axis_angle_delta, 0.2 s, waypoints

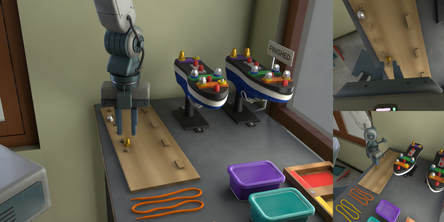R 454 -63 817, 1 0 -100, 56 -83 0, 23. Base. Camera -107 -527 1229, 76 47 -44, 54 -84 3

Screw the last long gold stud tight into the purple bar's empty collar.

position: 0.1 0.1 -0.1; rotation: -0.07 0.01 1.00 7.0
base: 0.0 0.0 0.0
